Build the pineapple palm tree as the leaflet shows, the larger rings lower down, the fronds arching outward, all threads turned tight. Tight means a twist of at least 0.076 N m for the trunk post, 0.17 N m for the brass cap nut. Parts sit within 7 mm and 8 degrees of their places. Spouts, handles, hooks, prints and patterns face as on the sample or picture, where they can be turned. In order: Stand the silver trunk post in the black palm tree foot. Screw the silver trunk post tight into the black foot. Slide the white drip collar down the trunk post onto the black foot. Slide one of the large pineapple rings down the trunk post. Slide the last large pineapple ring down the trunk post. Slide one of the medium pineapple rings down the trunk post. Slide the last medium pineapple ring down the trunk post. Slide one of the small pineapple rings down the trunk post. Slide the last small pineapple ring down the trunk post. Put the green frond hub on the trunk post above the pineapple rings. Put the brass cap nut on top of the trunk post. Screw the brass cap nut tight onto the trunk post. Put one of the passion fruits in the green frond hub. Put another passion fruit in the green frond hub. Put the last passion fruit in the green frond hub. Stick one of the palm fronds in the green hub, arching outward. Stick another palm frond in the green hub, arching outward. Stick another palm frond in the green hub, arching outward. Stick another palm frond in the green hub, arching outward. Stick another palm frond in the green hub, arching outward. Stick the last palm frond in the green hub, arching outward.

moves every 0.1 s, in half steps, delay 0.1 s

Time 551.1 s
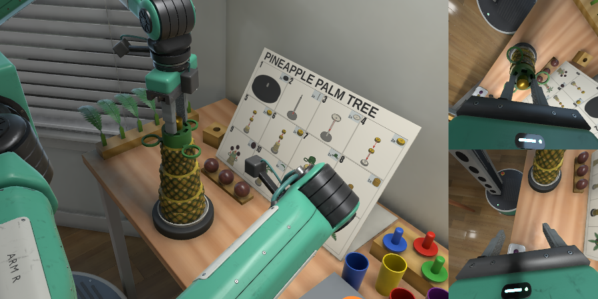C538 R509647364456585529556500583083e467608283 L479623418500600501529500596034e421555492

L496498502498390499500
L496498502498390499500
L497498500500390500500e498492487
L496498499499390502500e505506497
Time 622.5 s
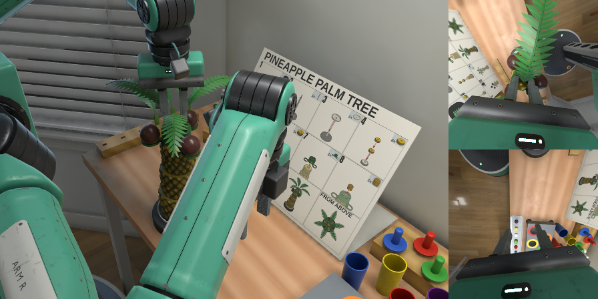C538 R512628362500600499563500578051e473610286 L479616414499600500401499490021e421553488

L495436514e484476497
L492452536500498500500
L490474560500494500500
L490498584500490500500
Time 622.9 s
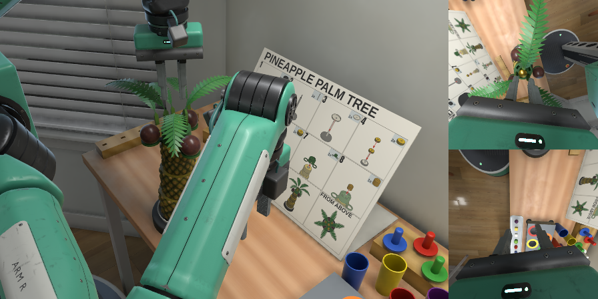C538 R512628362500600500563500578051e473611286 L478605418499600500401499489021e417548490

L490518600498488499500
L487534600498486499500e472512577
L486544594500486500500e472514571
L484552587499484502500e475522568
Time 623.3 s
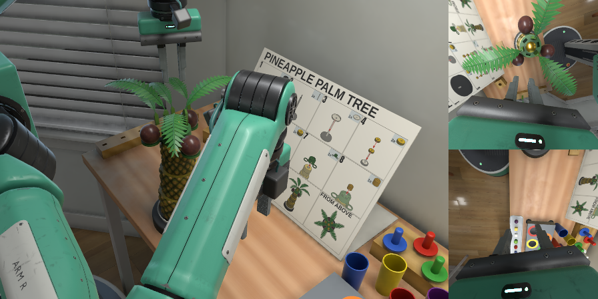C538 R512628362500600499563500578051e473610286 L477608438500600499402500480021e411549506

L483558586497484500500e473526567
L483562586498482499500
L483562586498482499500
L483562583498482499500
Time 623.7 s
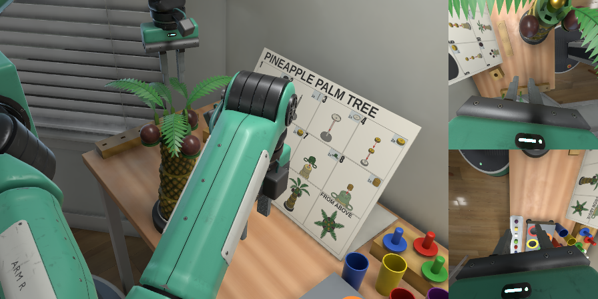C538 R512628362500600500563500578051e473610286 L474621457500600498405500468021e404554521

L484564582498482499500
L484566579498482499500e471530549
L483566581498482499500e472532544
L483566581498484499500e469534545
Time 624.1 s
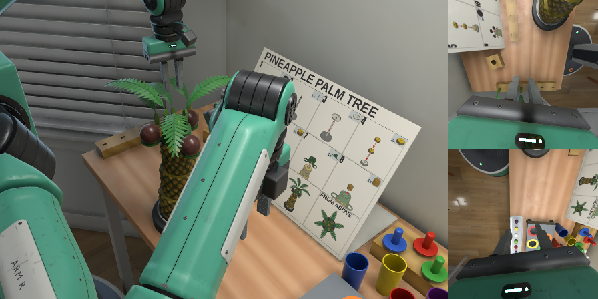C538 R512628362500600500563500578051e473610286 L471635475501600496411500455021e397561534

L484566582498484499500e467536543
L484564582498486499500e467536540
L483562581498488499500
L484552573498490499500
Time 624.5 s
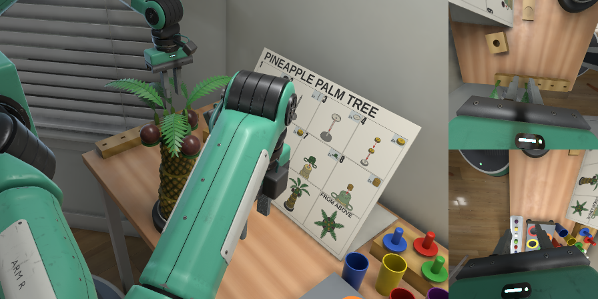C538 R512628362500600500563500578051e473610286 L468650493503600495416500445021e389568544

L486542562498492499500
L489530549500494500500
L491522537
L494510522501498498500
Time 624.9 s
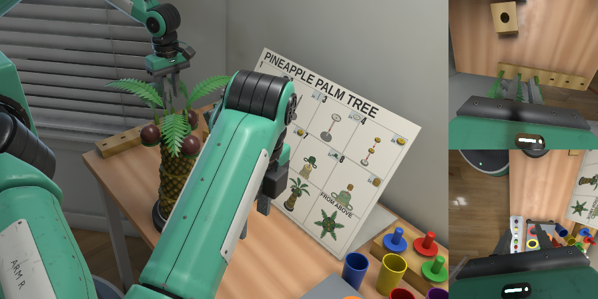C538 R512628362500600499563500578051e472611286 L465660507503600494420499440021e383575550

hold
hold
hold
L497512500
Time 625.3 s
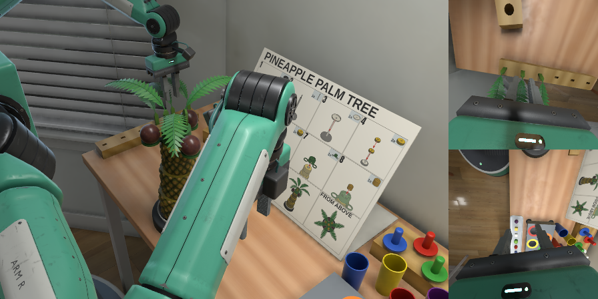C538 R512628362500600500563500578051e472611286 L465662510504600495421500439021e382576551

L497526500
L497538500e511516499
L499540502e513516498
L497534500
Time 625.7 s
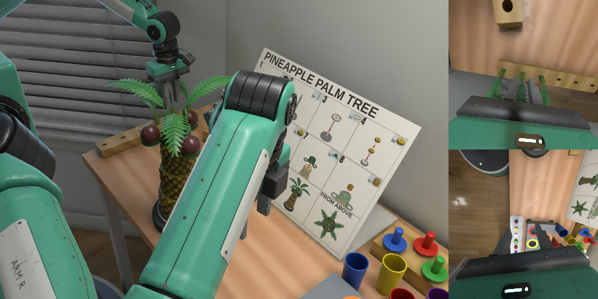C538 R512628362500600499563500578051e473610286 L465667510504600495421500439021e383579551

L496526502
L497512500500500500500
hold
hold
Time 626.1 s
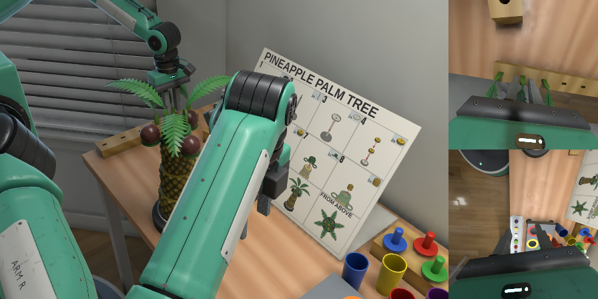C538 R512628362500600499563500578051e473611286 L465673510503600495421500439021e385581551

L497498500500500500479
hold
hold
hold
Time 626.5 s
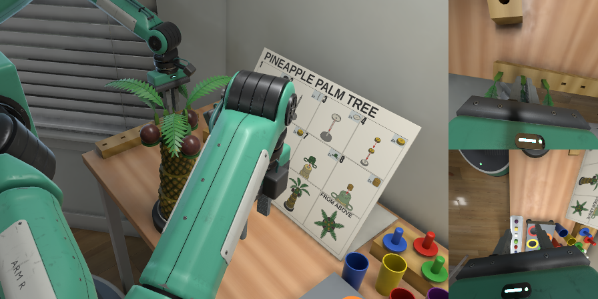C538 R512628362500600500563500578051e473611286 L465673510503600495421499439011e385581551

L499496502
L499482502
L496466502
L494454500
L495448496
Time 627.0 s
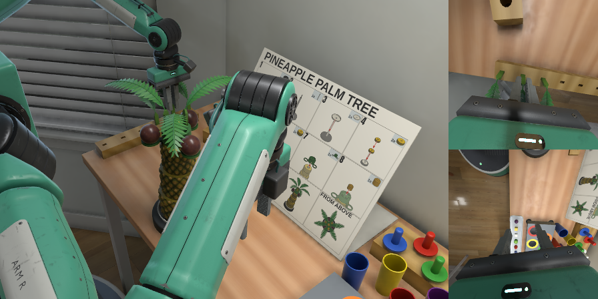C538 R512628362500600499563500578051e473611286 L465669510503600495421500439010e384580551

L500442479500504500500e502468489
L503436460500506500500e511462481
L505432440502510501500
L507432429502512501500
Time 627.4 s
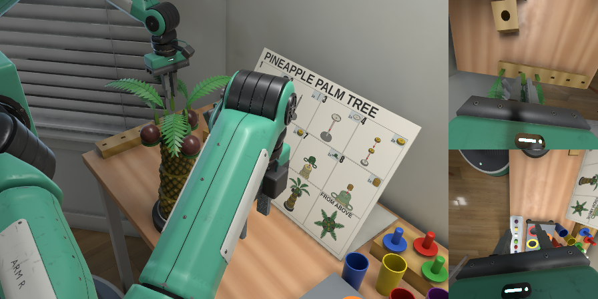C538 R512628362500600499563500578051e473611286 L465657506503600495419500441010e383573549

L511434424502514501500
L509436423502514501500
L510436421500514500500
L510436421500516500500e535464454
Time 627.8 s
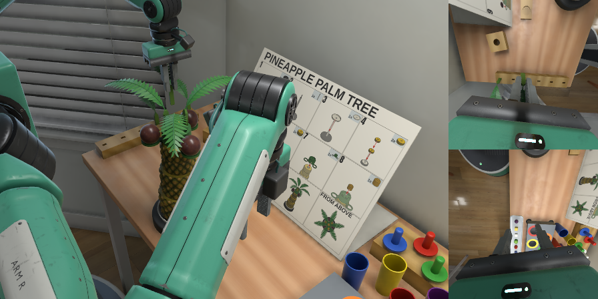C538 R512628362500600499563500578051e473611286 L467643490502600496414499450010e390565542

L509438420502518501500
L509438420503518500500
L509440420502518501500
L509440420502518501500
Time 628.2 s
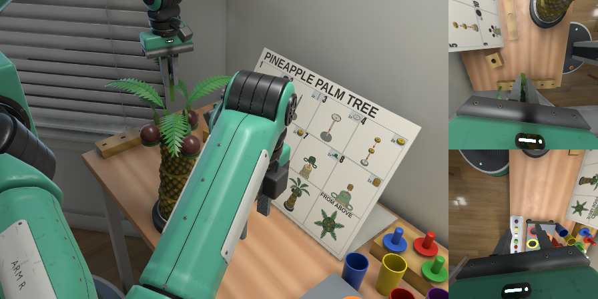C538 R512628362500600499563500578051e473611286 L470629472501600497408500461010e397558531

L510442419502518501500
L512442417501516498500
L512442417501516498500e532474433
L509444417503516500500e532474430
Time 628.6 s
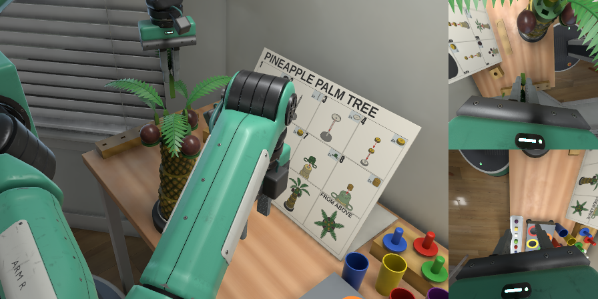C538 R512628362500600499563500578051e473611286 L473617454500600498404499474010e405553519

L510444416502514501500e531480429
L510448416500512500500
L510456419500512500500
L508470427501510498500
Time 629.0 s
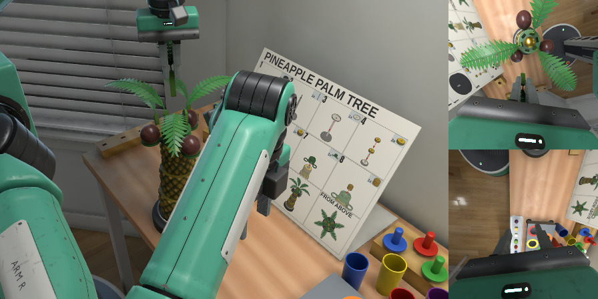C538 R512629362500600499563500578051e473610286 L476605435499600500401499484010e411547504

L505496446501506498500
L502520467
L499532489
L498534499
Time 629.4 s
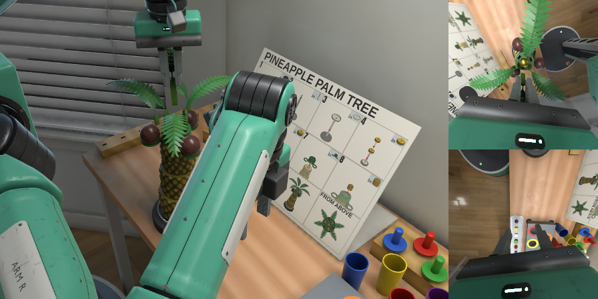C538 R512628362500600500563500578051e473610286 L478604423499600501401499489010e416548493

L497520500
L496506499
hold
hold
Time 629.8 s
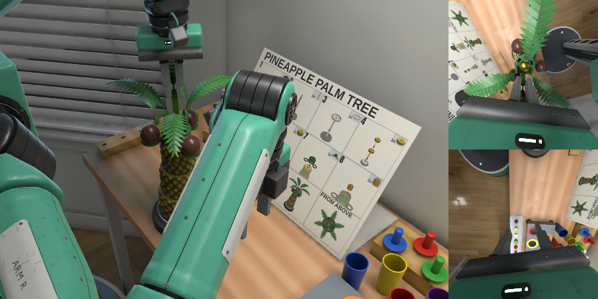C538 R512628362500600499563500578051e473610286 L478609423499600501401499489010e417550494

hold
L496502502e501500496
L497508500499500502500e502502494
L497510500e505504497
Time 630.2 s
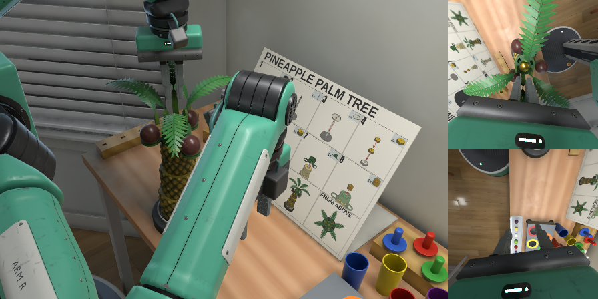C538 R512628362500600499563500578051e473610286 L478609423499600500401499489010e417549494

L497510500
L496510502
L496510502
L497508500
